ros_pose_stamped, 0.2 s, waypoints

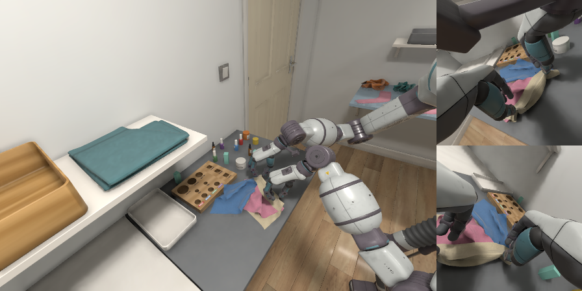R 688 -145 67, 8 2 -100, 98 17 8, 15, tips 22 40 153, 29 75 154, 6 76 155. L 604 -24 68, 8 2 -100, -97 -23 -8, 16, tips 21 -39 153, 30 -76 155, 6 -76 154. Base. Camera 624 604 755, 27 -78 -57, -96 -27 -9
right_pose: {position: {x: 0.6875, y: -0.1452, z: 0.0672}, orientation: {x: 0.642, y: 0.766, z: 0.033, w: 0.025}}
right_gripper: {position: 0.0149}
right_thumb: {thumb_x: 0.0215, thumb_y: 0.0401, thumb_z: 0.1534}
right_index: {index_x: 0.0295, index_y: 0.0752, index_z: 0.1544}
right_middle: {middle_x: 0.0059, middle_y: 0.0757, middle_z: 0.1546}
left_pose: {position: {x: 0.6040, y: -0.0236, z: 0.0681}, orientation: {x: -0.785, y: 0.618, z: -0.026, w: 0.033}}
left_gripper: {position: 0.0164}
left_thumb: {thumb_x: 0.0212, thumb_y: -0.0394, thumb_z: 0.1535}
left_index: {index_x: 0.0297, index_y: -0.0761, index_z: 0.1545}
left_middle: {middle_x: 0.0056, middle_y: -0.0764, middle_z: 0.1544}
base: {forward: 0.0000, left: 0.0000, turn_left: 0.000}

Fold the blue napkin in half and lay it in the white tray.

right_pose: {position: {x: 0.6861, y: -0.1471, z: 0.0777}, orientation: {x: 0.651, y: 0.758, z: 0.033, w: 0.026}}
right_gripper: {position: 0.0212}
right_thumb: {thumb_x: 0.0215, thumb_y: 0.0380, thumb_z: 0.1533}
right_index: {index_x: 0.0295, index_y: 0.0780, index_z: 0.1549}
right_middle: {middle_x: 0.0059, middle_y: 0.0784, middle_z: 0.1546}
left_pose: {position: {x: 0.6085, y: -0.0218, z: 0.0780}, orientation: {x: -0.783, y: 0.621, z: -0.026, w: 0.033}}
left_gripper: {position: 0.0221}
left_thumb: {thumb_x: 0.0212, thumb_y: -0.0377, thumb_z: 0.1530}
left_index: {index_x: 0.0299, index_y: -0.0784, index_z: 0.1545}
left_middle: {middle_x: 0.0056, middle_y: -0.0781, middle_z: 0.1543}
base: {forward: 0.0003, left: 0.0000, turn_left: 0.000}
